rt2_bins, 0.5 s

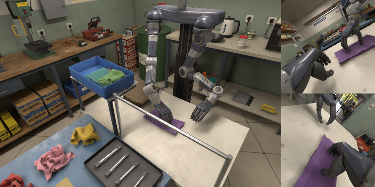R 457 223 26, 0 2 -100, -7 100 2, 60, tips 15 9 124, 21 84 125, 4 84 125, -13 85 122, -28 87 109. L 346 376 58, 51 -15 -85, -86 -6 -50, 23, tips 15 -28 125, 21 -66 125, 4 -66 125, -12 -67 121, -28 -69 109. Base. Camera 1131 719 845, -55 -60 -58, -71 70 -5

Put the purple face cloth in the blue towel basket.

0 128 130 121 128 128 128 97 128 128 128 128 128 128 129 129 128 128 128 128 128 128 128 128 128 128 128 128 128 192 128 128 128 128 128 128 128 128 128 128 128 128 128 128 128 128 128 128
